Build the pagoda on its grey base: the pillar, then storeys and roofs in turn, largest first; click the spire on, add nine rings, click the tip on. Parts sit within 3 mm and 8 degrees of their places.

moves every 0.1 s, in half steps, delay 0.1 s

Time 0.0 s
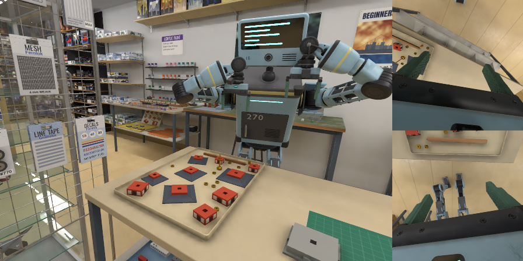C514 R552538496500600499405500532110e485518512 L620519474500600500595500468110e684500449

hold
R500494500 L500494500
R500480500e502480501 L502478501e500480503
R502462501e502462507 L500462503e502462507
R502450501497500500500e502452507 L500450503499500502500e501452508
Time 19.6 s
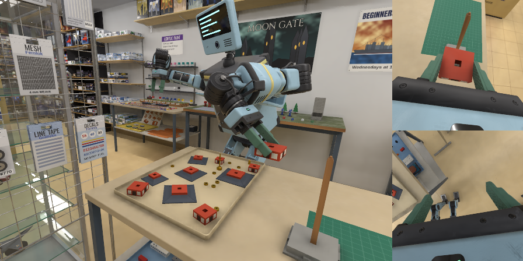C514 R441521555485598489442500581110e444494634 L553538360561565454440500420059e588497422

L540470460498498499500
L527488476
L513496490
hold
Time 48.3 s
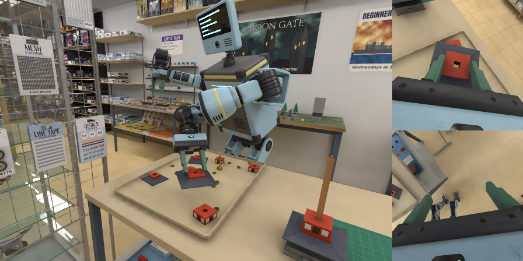C514 R441521555485598489442500581110e444494634 L507568386523565427405500470051e567503427

L575440453500472500500
L575440453500470500500
L575438453500470500500
L574438454500472500500
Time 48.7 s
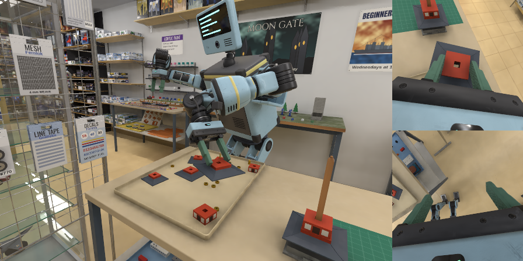C514 R441521555485598489442500581110e444494634 L524554375538565434414500450051e577498424

L574440454498472499500e532476495
L574440454500472497500e527478499
L574438454501472498500e526478500
L574440454500472500500
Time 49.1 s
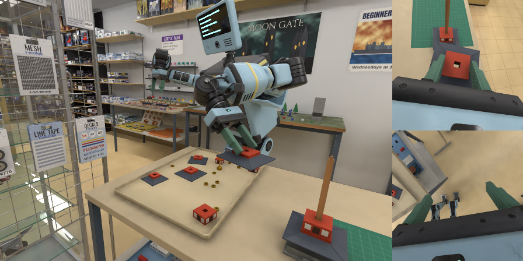C514 R441521555485598489442500581110e444494634 L540541365552565444426500433051e584493423

L572446456500474500500
L568456458498476499500
L557470462498482499500
L544484471500490500500
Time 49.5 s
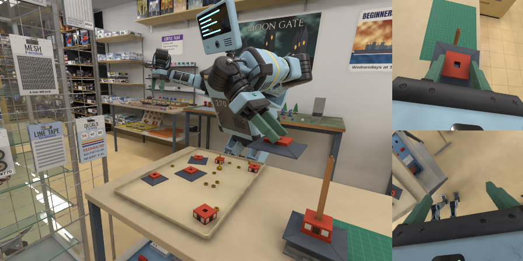C514 R441521555485598489442500581110e444494634 L555531356561565454439500421051e587492423

L523494485500496500500
hold
hold
hold
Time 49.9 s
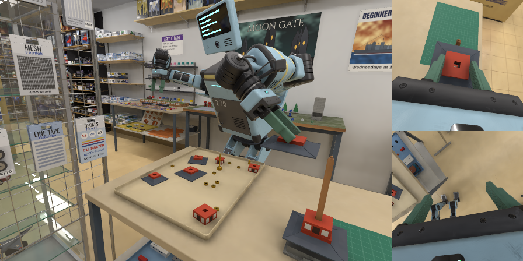C514 R441521555485598489442500581110e444494634 L558531354562565455441500419051e587492423

L500500500
L511500493
L527500483
L540498473
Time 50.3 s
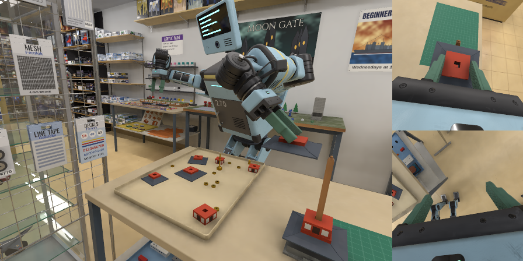C514 R441521555485598489442500581110e444494634 L560531352562565455441500419051e589492423

L547500468
L548500467
L549500465e518498500
L541504472
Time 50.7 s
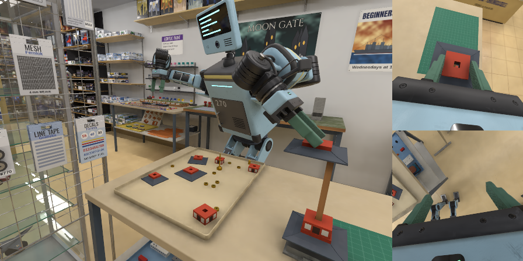C514 R441521555485598489442500581110e444494634 L571531345562565455441500419051e593493423

L527510483
L511518493
L503522497
L498516499
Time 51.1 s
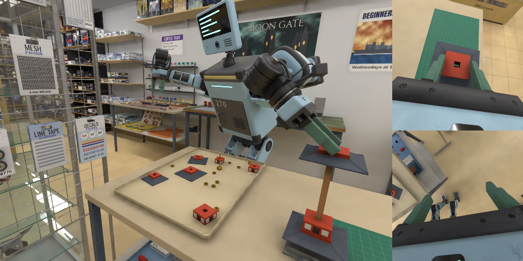C514 R441521555485598489442500581110e444494634 L574534342562565455441500420051e595494422

L500508500
hold
hold
L500500500500498500500
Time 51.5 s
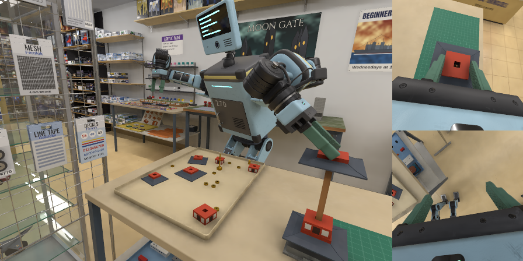C514 R441521555485598489442500581110e444494634 L574535342561565455441500419051e595495422

hold
hold
L499518502
L499540502
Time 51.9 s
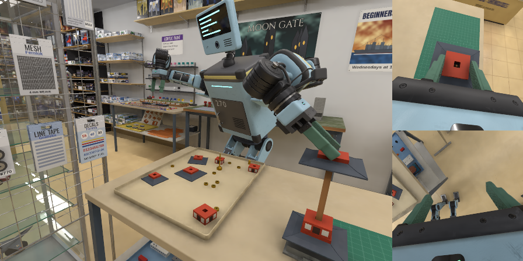C514 R441521555485598489442500581110e444494634 L574537343562565455441500419051e595495422

L500560500
L498572499
L498576499
L497576500500502500500
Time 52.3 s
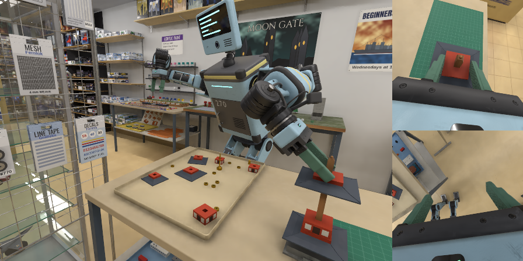C514 R441521555485598489442500581110e444494634 L574551342562565455441500419051e593502421

L499574502e488526498
L499568502
L500552500
L500538500
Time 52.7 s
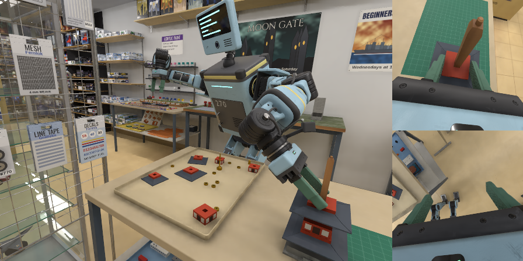C514 R441521555485598489442500581110e444494634 L574566343562564455441500419051e591508421

L497526500
L497518500
L500510500
hold
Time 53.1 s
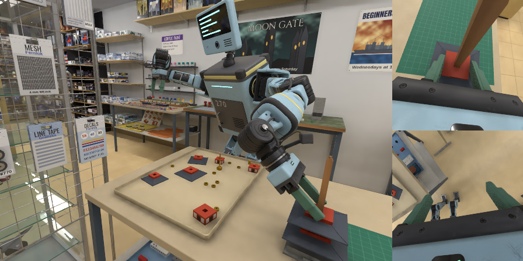C514 R441521555485598489442500581110e444494634 L573570343562564455441500419051e589510421

L502502501500500500500
hold
hold
L500502500501500498511
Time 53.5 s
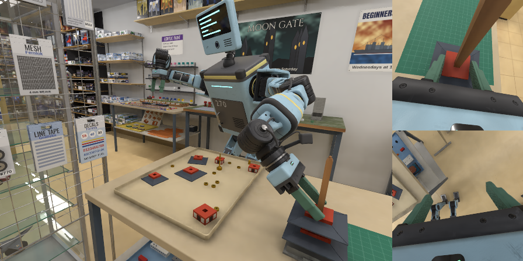C514 R441521555485598489442500581110e444494634 L573570343562564454441500419051e590510421

hold
hold
L503500500
L499498502
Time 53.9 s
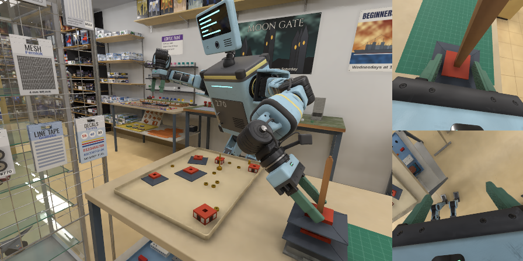C514 R441521555485598489442500581110e444494634 L574571343562564455441500419062e589510421

L487486510
L468476520500506500500
L449480525500522500500
L434490527500540500500
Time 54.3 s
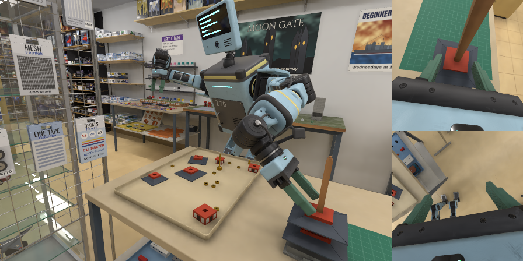C514 R441521555485598489442500581110e444494634 L567567346559564450435500424062e591507421

L430502523500550500500e528478500
L432510520500554500500
L434514518502556501500
L432516520502556501500e536510501
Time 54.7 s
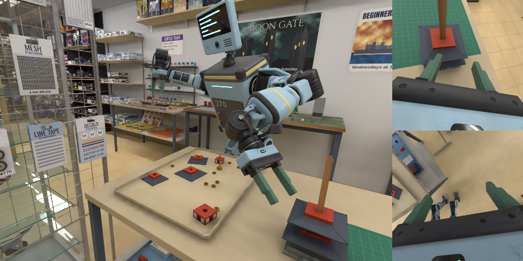C514 R441521555485598489442500581110e444494634 L552568351534564431410500456062e598504421

L432514520500554500500
L433514522500556500500
L431514524500556500500
L431514524500556500500
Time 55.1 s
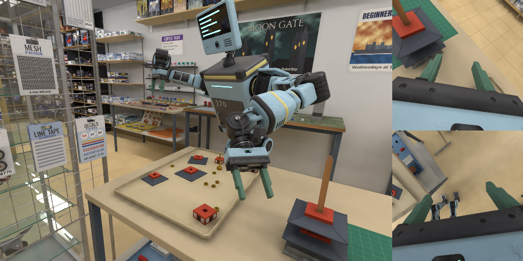C514 R441521555485598489442500581110e444494634 L537571356504564423400501496062e603506421

L431514524500556500500
L432514527502556501500
L433514528502556501500
L435514529499556502500e504496501
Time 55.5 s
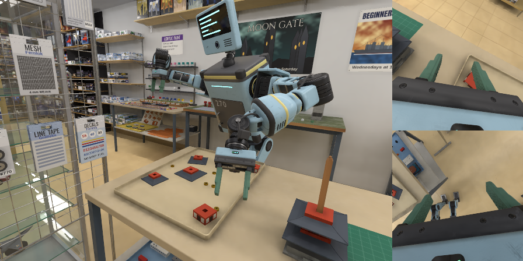C514 R441521555485598489442500581110e444494634 L522574362472565429407501538062e605507421

L439520527499554502500e497498500
L446528525502550501500
L465538518503540500500
L482536509500528500500
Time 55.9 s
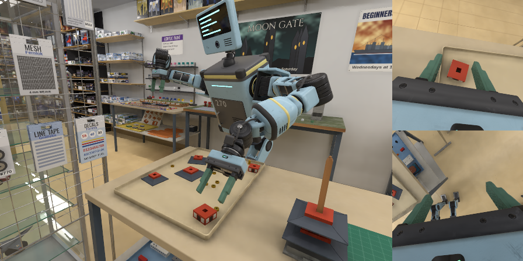C514 R441521555485598489442500581110e444494634 L511580368448565444427500568062e604508421

L495522503500514500500
L499508502
hold
hold
L497518500500502500500
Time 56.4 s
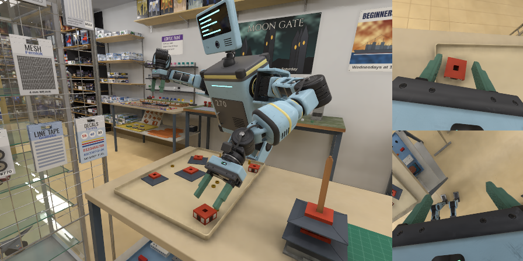C514 R441521555485598489442500581110e444494634 L510583368445565447431500573062e603509421

L494538501
L496546499
L498540499
L500524500
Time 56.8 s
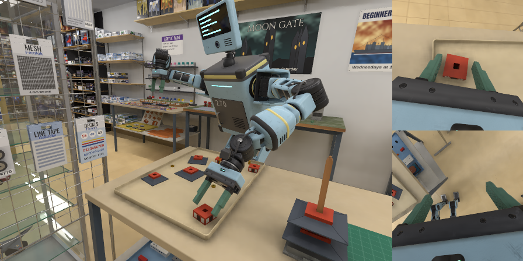C514 R441521555485598489442500581110e444494634 L509591368444565448432500573062e600514421

hold
hold
L502500501500500500460
L500500500500500500460
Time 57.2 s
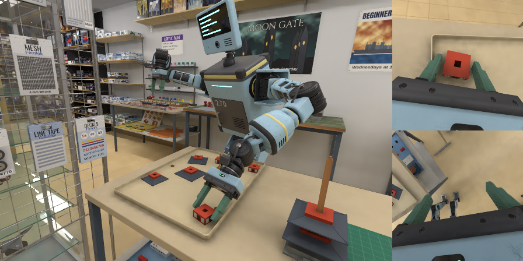C514 R441521555485598489442500581110e444494634 L509593368444565448432500573056e600515421

L500500500500500500460
L500500500500500500490
L500496500500500500490
L503476500500500500490
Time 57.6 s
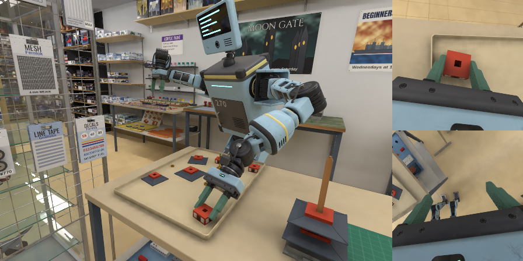C514 R441521555485598489442500581110e444494634 L509593368444565448432500573047e600514421

L507454498500494500500
L520436491502478501500
L534428487502462501500
L546430481500452500500
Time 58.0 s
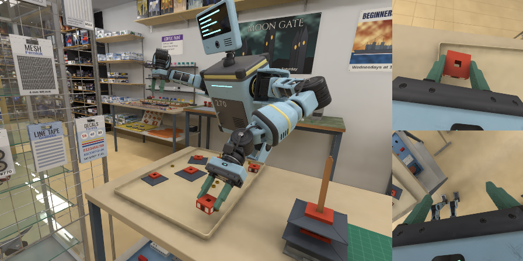C514 R441521555485598489442500581110e444494634 L513580366452564440422499562047e605509421

L552438478500446500500
L553440479500442500500
L555440480500442500500e493478499
L556440482500442500500e487472500
